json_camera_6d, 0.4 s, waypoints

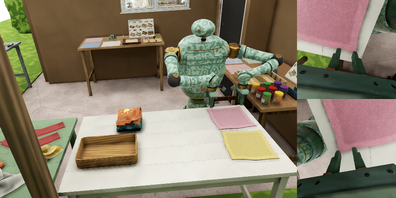R 465 45 1699, 7 89 45, 5 45 -89, 30. L 691 26 1709, 5 90 44, -6 -44 90, 30. Base. Camera 1736, -5 -88 -48
{"right": {"position": [0.465, 0.045, 1.699], "rotation": [0.996, -0.083, 0.016, 0.051, 0.445, -0.894], "gripper": 0.030}, "left": {"position": [0.691, 0.026, 1.709], "rotation": [-0.997, 0.071, -0.037, -0.065, -0.436, 0.898], "gripper": 0.030}, "base": [0.000, 0.000, 0.000]}

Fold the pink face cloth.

{"right": {"position": [0.466, 0.061, 1.722], "rotation": [0.997, -0.079, 0.018, 0.052, 0.453, -0.890], "gripper": 0.030}, "left": {"position": [0.694, 0.041, 1.734], "rotation": [-0.996, 0.082, -0.031, -0.064, -0.442, 0.895], "gripper": 0.030}, "base": [0.000, 0.000, 0.000]}
